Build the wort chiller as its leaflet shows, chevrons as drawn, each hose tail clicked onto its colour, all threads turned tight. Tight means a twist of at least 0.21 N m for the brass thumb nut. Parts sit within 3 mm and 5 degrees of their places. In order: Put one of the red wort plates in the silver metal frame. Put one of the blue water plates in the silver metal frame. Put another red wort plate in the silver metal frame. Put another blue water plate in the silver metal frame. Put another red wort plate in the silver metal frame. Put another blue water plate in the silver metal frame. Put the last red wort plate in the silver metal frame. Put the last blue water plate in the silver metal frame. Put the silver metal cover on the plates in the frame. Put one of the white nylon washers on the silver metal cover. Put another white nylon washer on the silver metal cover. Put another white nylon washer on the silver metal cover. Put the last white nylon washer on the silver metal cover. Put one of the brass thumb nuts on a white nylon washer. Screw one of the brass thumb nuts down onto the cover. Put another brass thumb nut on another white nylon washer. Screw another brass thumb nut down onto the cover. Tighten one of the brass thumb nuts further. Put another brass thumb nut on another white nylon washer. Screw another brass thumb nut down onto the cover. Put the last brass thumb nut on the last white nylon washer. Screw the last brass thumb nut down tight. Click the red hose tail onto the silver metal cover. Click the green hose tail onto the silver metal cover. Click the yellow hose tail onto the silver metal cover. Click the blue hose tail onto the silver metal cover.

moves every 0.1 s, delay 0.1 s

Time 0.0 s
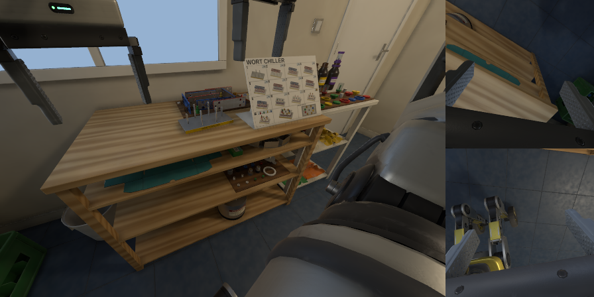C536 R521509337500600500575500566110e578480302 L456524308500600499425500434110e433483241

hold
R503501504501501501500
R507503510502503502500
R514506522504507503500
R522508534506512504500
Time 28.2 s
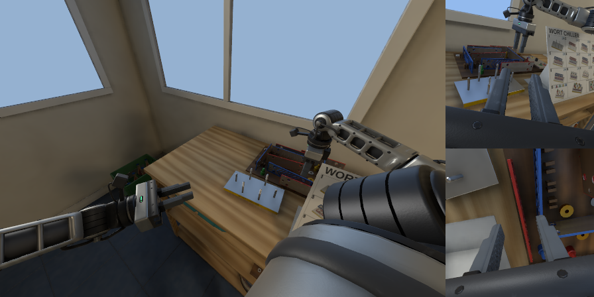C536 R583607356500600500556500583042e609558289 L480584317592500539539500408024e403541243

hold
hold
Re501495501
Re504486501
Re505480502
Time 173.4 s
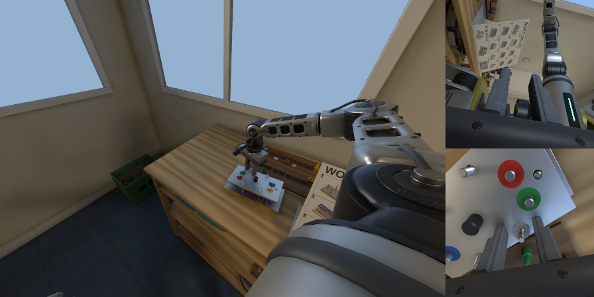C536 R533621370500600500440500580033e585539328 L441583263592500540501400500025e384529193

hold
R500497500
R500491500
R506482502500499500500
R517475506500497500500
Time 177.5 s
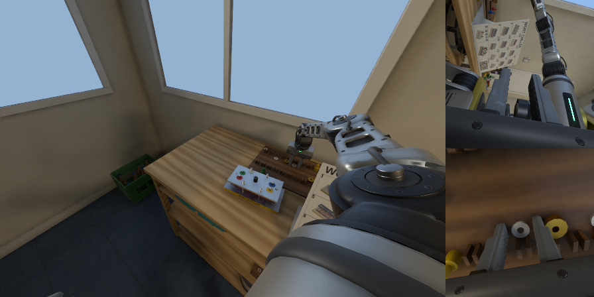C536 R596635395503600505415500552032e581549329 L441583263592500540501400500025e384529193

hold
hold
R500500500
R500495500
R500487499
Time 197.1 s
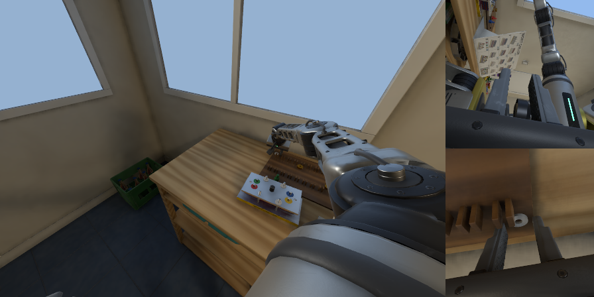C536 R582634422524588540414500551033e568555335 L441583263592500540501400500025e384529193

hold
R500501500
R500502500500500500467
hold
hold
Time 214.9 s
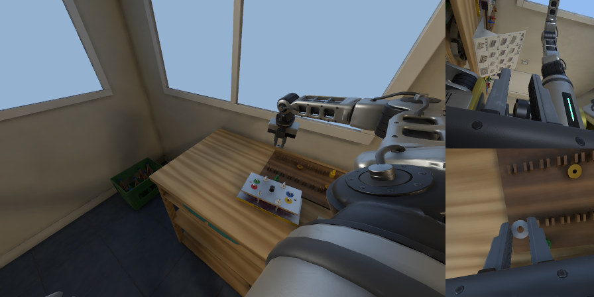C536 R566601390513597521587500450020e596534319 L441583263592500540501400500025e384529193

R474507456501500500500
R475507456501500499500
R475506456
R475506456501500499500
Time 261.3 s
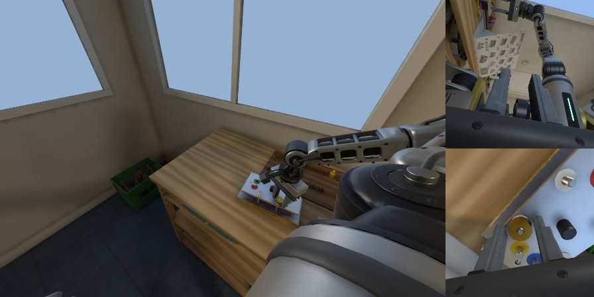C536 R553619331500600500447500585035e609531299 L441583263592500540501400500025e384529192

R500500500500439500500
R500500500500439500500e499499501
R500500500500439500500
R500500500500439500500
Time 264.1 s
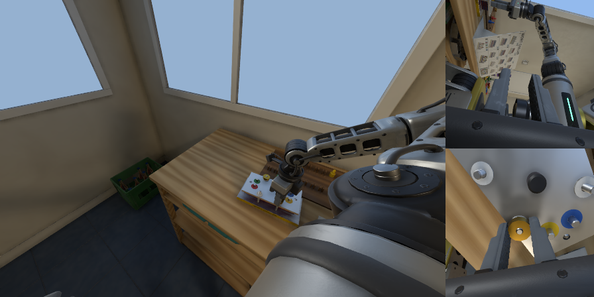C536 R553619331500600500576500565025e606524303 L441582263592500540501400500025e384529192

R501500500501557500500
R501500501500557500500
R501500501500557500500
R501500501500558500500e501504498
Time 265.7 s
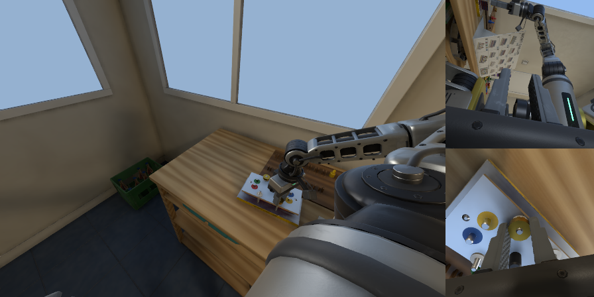C536 R553619331500600500409500460025e608529300 L441582263592500540501400500025e384529192

R501500499500557499500
R501500499500557499500e502504498
R501500499500557499500
R501500499500557500500
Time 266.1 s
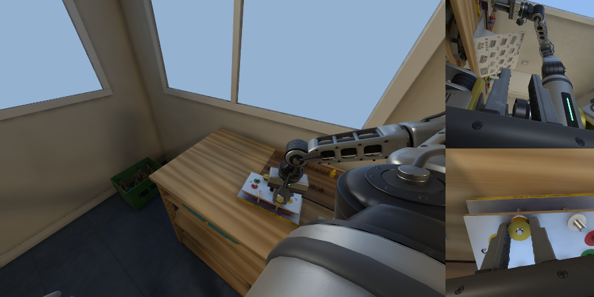C536 R553619331500600500409500542025e609530300 L441582263592500540501400500025e384529192

R501500499500557500500
R500500499500557500500e501505498
R500500499500554500500
R500500500500534500500
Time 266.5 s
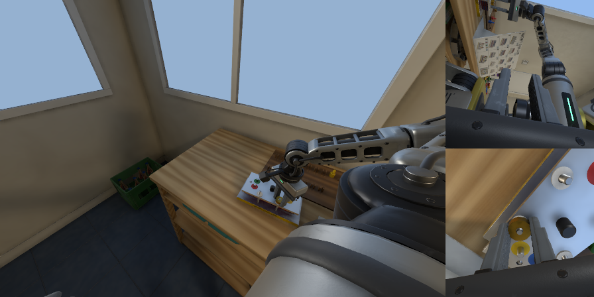C536 R553619331500600500471500596025e609531299 L441582263592500540501400500025e384529192

R500500500500512500500
R500500500500502500500
hold
R500500500500500500510
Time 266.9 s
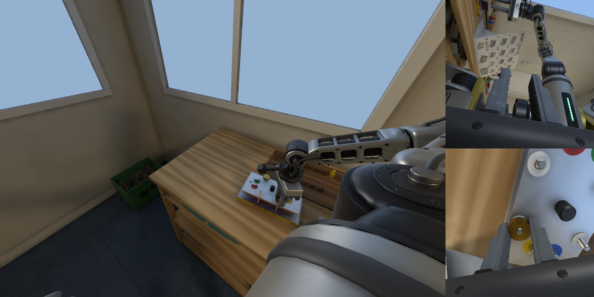C536 R553619331500600500501500600025e609532299 L441582263592500540501400500025e384529192

hold
hold
hold
R500500500500496500500
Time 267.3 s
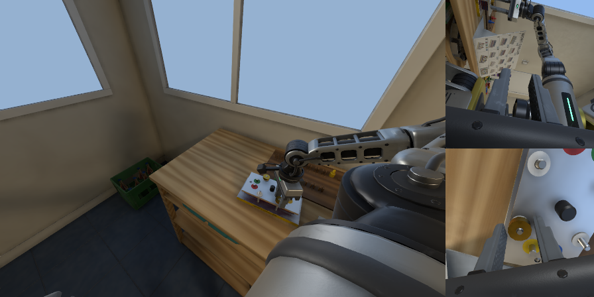C536 R553619331500600500501500600035e609532299 L441582263592500540501400500025e384529192

R500500500500475500500
R500500500500452500500
R500500500500441500500e499499501
R500499500500440500500
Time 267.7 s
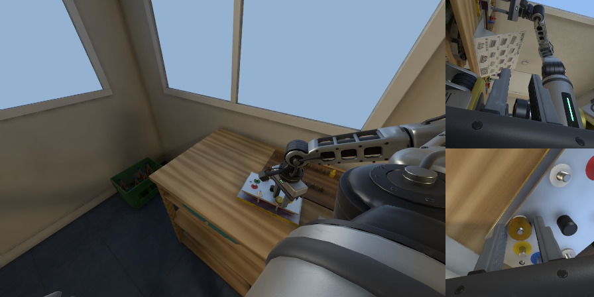C536 R553619331500600500456500590035e609531299 L441582263592500540501400500025e384529192

R500499500500440500500
R500500500500439500500
R500500500500439500500e499499501
R500500500500439500500
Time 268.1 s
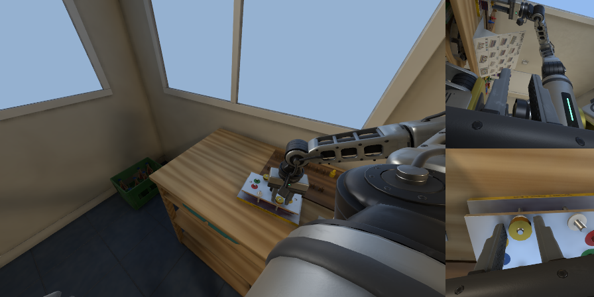C536 R553619331500600500402500521035e608529300 L441582263592500540501400500025e384529192

R500500500500439500500
R500500500500439499500
R500500500500439500500e499499501
R500500500499439500500
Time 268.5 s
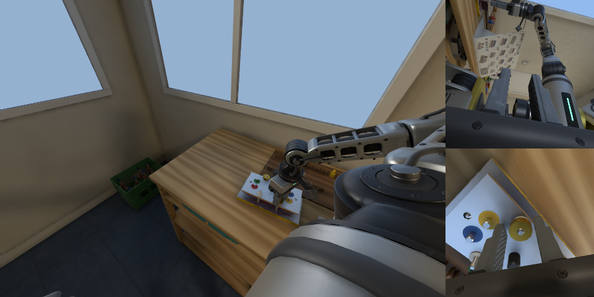C536 R553619331501600500423501437035e608528301 L441582263592500540501400500025e384529192

R500499500500439500500
R500499500500439500500e500497500
R500500500500439500500
R500500500499439500500
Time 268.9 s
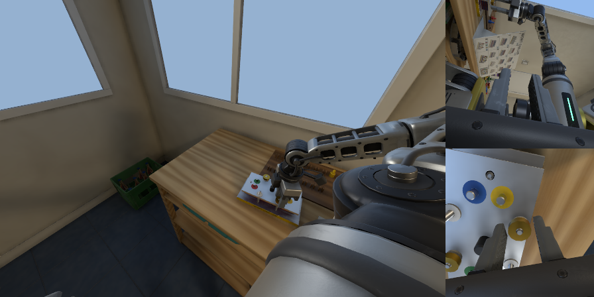C536 R553619331500600500502500400035e608527301 L441582263592500540501400500025e384529192

R500500500499439500500e499499501
R500500500500440500500
R500499500500440500500
R500499500500439500500
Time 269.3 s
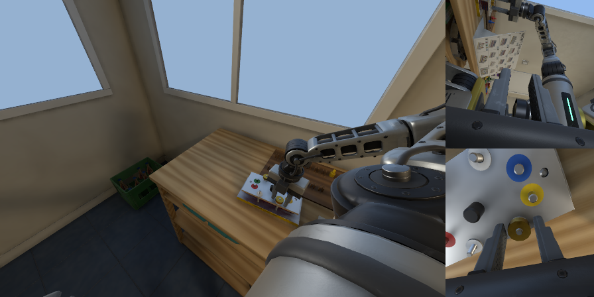C536 R553618331500600500579500439035e607526301 L441582263592500540501400500025e384529192

R500500500500439500500e499498501
R500500500500439500500
R500500500500439500500
R500500500499442500500e499501501
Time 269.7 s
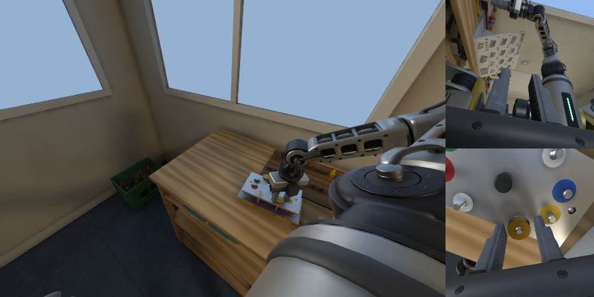C536 R553618331500600500597500524035e607525302 L441582263592500540501400500025e384529192

R500500500499459500500
R500500500500477500465
hold
hold
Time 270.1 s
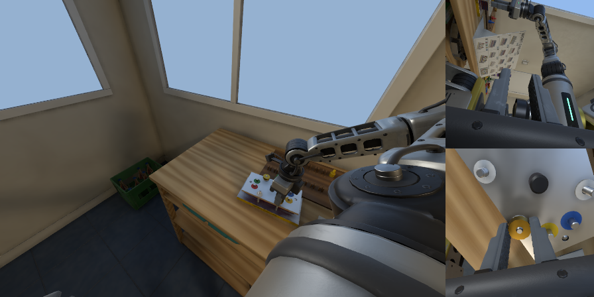C536 R553618331500600500572500570025e607524302 L441582263592500540501400500025e384529192

R500500500500500500500
R500500500500503500500
R500500500500523500500
R500500500500545500500
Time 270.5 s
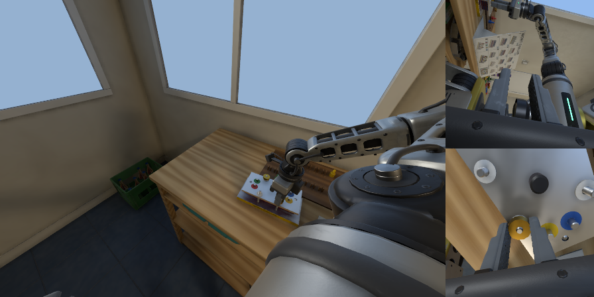C536 R553618331500600500575500566025e607524302 L441582263592500540501400500025e384529192

R501500500500555499500
R501500500500557499500e502505498
R501500500500558499500
R501500500500558499500
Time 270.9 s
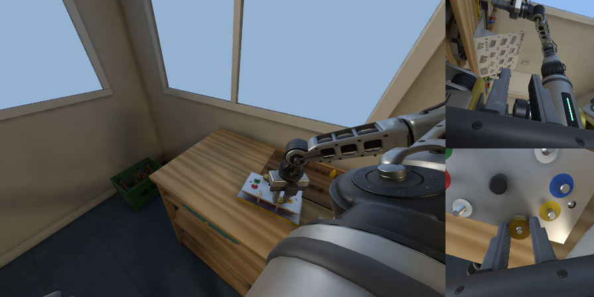C536 R553618331500600500600500491025e607525302 L441582263592500540501400500025e384529192

R501500500500557499500
R501500500500557499500
R501500500500557499500e501505499
R501500500500557499500
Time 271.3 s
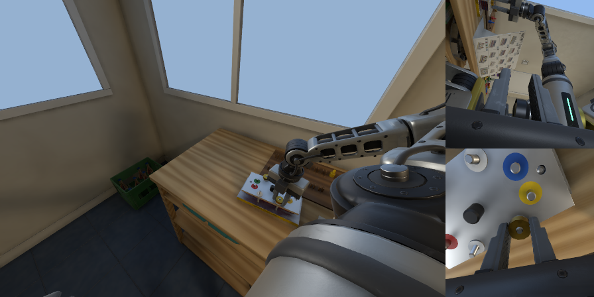C536 R553618331500600500560500420025e607526302 L441582263592500540501400500025e384529192

R502500500500557499500
R502500500500557499500
R502500500500558499500e502502498
R502500500500558499500
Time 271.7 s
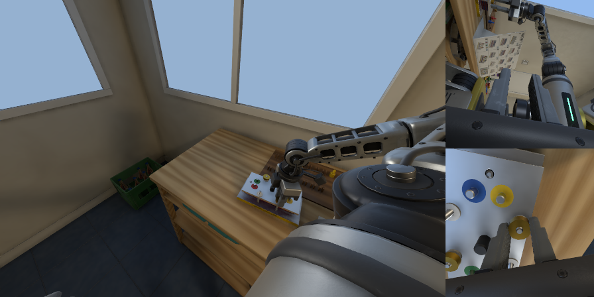C536 R553619331500600500480500402025e608527301 L441582263592500540501400500025e384529192

R502500500500557499500
R502500499500557499500e501505498
R501500499500557499500
R501500499500557499500
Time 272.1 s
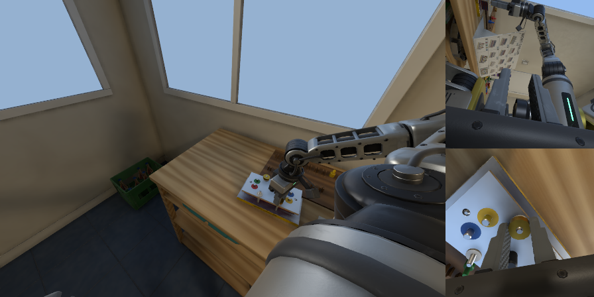C536 R553619331500600500413500450025e608528300 L441582263592500540501400500025e384529192

R501500499500557499500
R501500499500557500500e501503498
R501500499500558500500
R501500499500558500500
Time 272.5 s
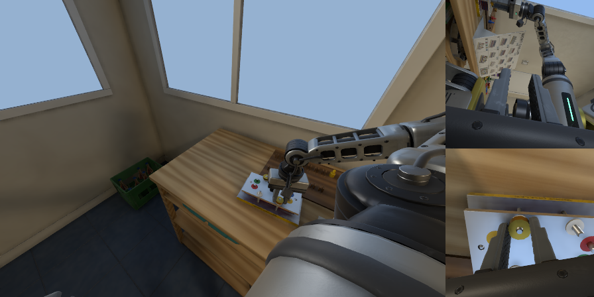C536 R553619331500600500405500532025e609530300 L441582263592500540501400500025e384529192

R501500499500557500500e501503498
R501500499500557500500
R500500499500557500500e501505498
R500500499500553500500
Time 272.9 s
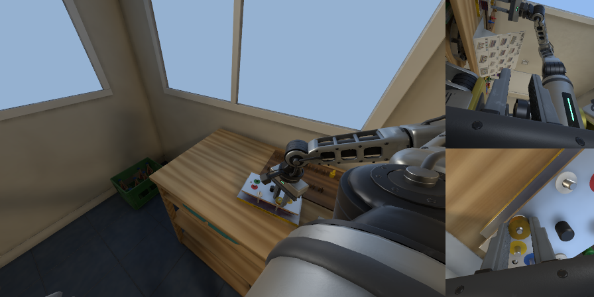C536 R553619331500600500461500592025e609531299 L441583263592500540501400500025e384529192

R500500500500534500500
R500500500500513500500
hold
hold
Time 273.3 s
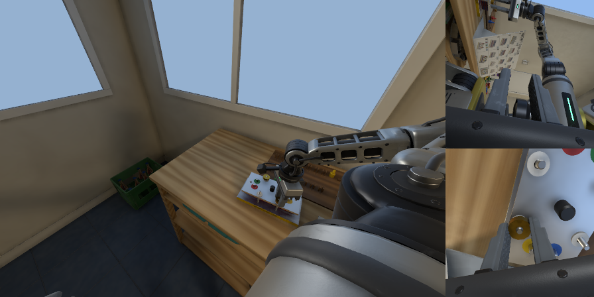C536 R553619331500600500501500600025e609532299 L441582263592500540501400500025e384529192

R500500500500500500510
hold
hold
hold
R500500500500496500500
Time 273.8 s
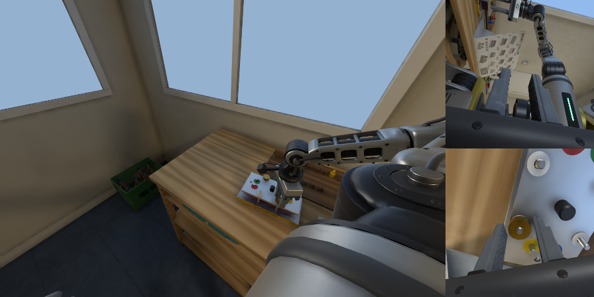C536 R553619331500600500501500600035e609532299 L441582263592500540501400500025e384529192

R500500500500475500500
R500500500500454500500e499499501
R500500500500443500500
R500500500500441500500
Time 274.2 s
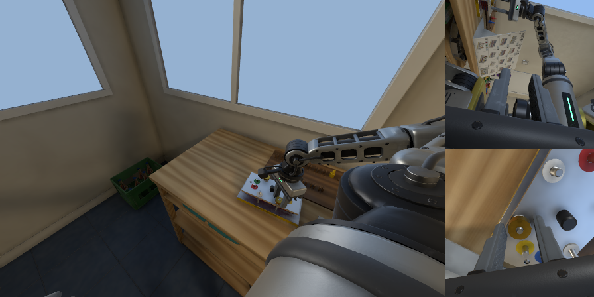C536 R553619331500600500467500594035e609531299 L441582263592500540501400500025e384529192

R500500500500441500500e499499501
R500500500500441500500
R500499500500441500500
R500500500500441500500
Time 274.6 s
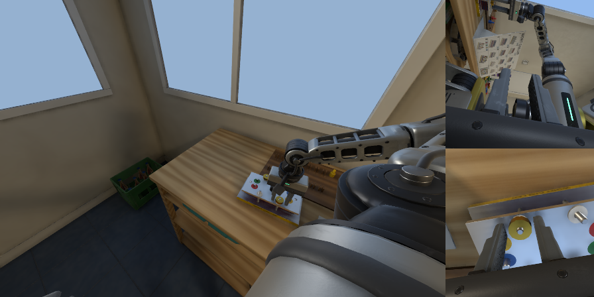C536 R553618331500600500407500536035e609530299 L441582263592500540501400500025e384529192

R500500500500441500500e498499502
R500500500500441500500
R500500500500441500500
R500500500500441500500
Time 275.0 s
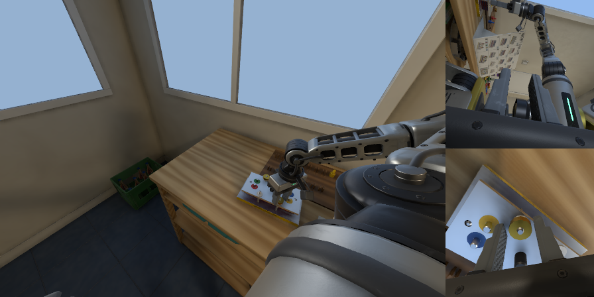C536 R553619331500600500413500451035e608528300 L441582263592500540501400500025e384529192

R500500500500441500500e500499500
R500500500500441500500
R500500500500441500500
R500500500499441499500
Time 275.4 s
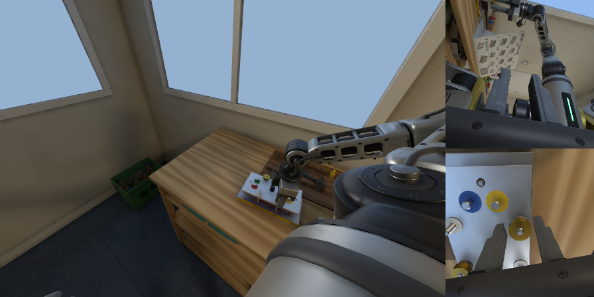C536 R553619331500600500481500402035e608527301 L441582263592500540501400500025e384529192

R500500500500441500500e499498501
R500500500500445500500
R500499500500465500500
R500500500500487500465
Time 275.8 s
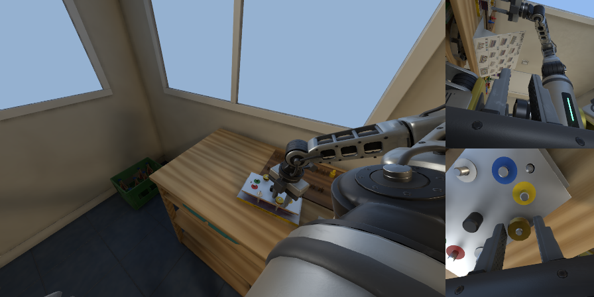C536 R553619331500600500561500421035e607526301 L441582263592500540501400500025e384529192

R500500500
hold
hold
R501500499499505500500
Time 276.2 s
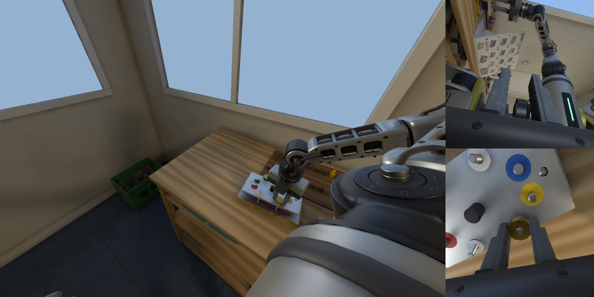C536 R553619331500600501570500429025e607526302 L441582263592500540501400500025e384529192

R501500499499525500500e501505498
R501500499500547500500
R501500500500558500500
R500500500500561500500
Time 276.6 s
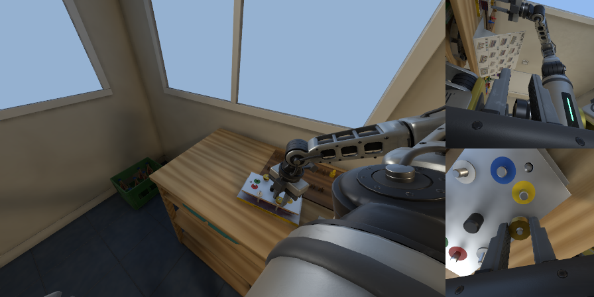C536 R553619331500600500541500409025e608527301 L441582263592500540501400500025e384529192

R500500500500561500500
R500500500500561500500e502504498
R501500500500561500500
R501500500500561500500
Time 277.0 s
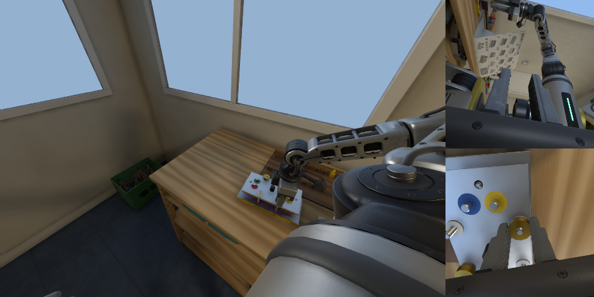C536 R553619331500600500455500411025e608528301 L441582263592500540501400500025e384529192

R501500500500561500500e501504498
R501500500500561500500
R501500500500561500500
R501500500500561500500
